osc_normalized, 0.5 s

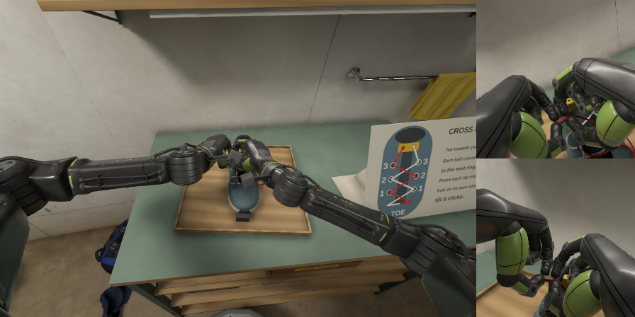R 540 17 141, 44 58 -69, 83 3 56, 0, tips 18 37 107, 21 54 108, 7 43 65, -10 41 58, -21 40 53. L 538 32 140, 31 -36 -88, -94 0 -34, 0, tips 17 -36 107, 19 -53 107, 7 -45 63, -10 -43 56, -22 -42 51. Base. Camera 104 2 575, 71 1 -71, 2 -100 0

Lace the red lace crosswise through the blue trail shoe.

[0.000, 0.000, 0.000, 0.000, 0.000, 0.000, 1.00, 0.001, 0.018, -0.006, 0.006, -0.021, -0.009, 0.000, 0.007, -0.005, -0.005, 0.015, -0.012, -0.002, 0.007, -0.005, 0.000, 0.000, 0.000, 0.000, 0.000, 0.000, 0.90, -0.003, 0.048, 0.013, -0.007, -0.058, 0.007, 0.000, 0.000, 0.013, 0.000, 0.000, 0.000, -0.003, 0.006, 0.006, 0.000, 0.000, 0.000]
